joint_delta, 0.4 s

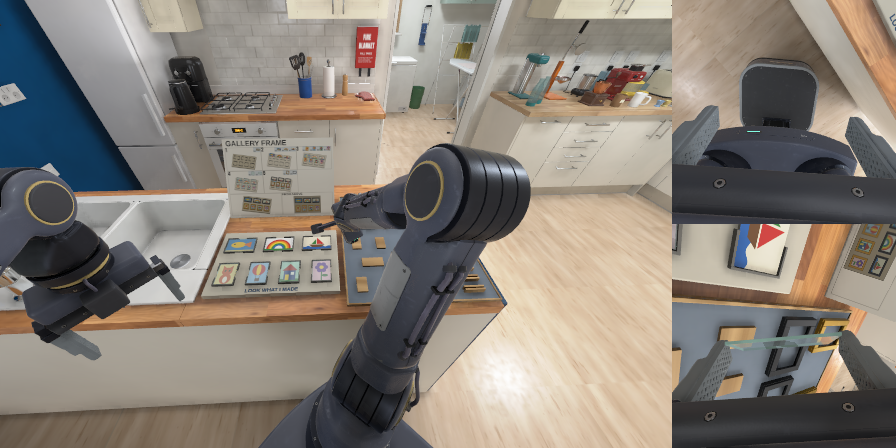R joints 83 -2 45 121 -65 16 -51, 370 -516 122, 45 -45 -77, 75 -27 60, 93. L joints -48 24 -5 79 -13 91 44, 378 -6 281, 0 0 -100, 0 -100 0, 110. Torso joints 535. Base. Head -50 42. Camera 25 -65 645, 48 -57 -67, -77 -64 0

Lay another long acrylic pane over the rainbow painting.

R393674665478217780518491 L500500500499500501500500 B500500500 E500500
